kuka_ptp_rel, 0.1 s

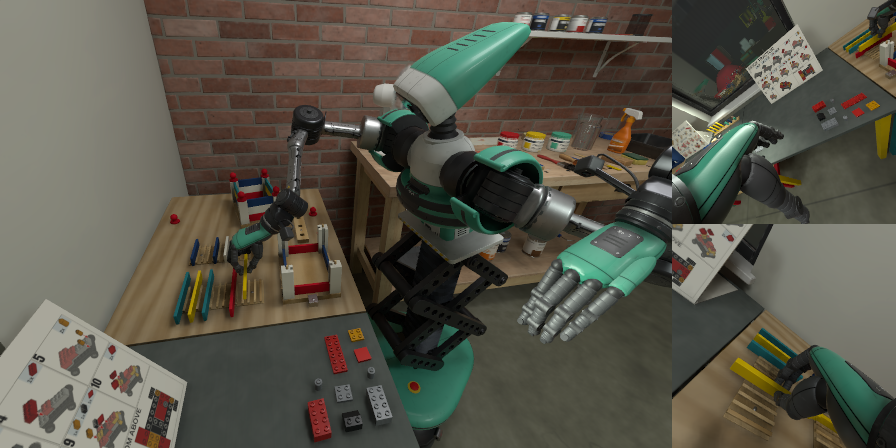R joints 113 21 -115 96 50 -69 99, 608 -33 848, 14 -3 -99, 97 -18 14, 3, tips 15 38 124, 23 56 125, 6 56 125, -10 40 59, -21 40 54. L joints 122 135 -64 128 107 -94 -3, 233 483 1068, 0 1 -100, -100 -1 0, 96, tips 15 12 123, 21 -106 124, 4 -106 125, -13 -107 122, -28 -104 102. Torso joints 185. Base. Camera 651 649 1385, -34 -78 -52, -92 38 3

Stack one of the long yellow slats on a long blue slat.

R: PTP_REL {A1 2.18, A2 1.39, A3 1.45, A4 3.89, A5 2.31, A6 -2.53, A7 0.26}
R: GRIP(0.5)
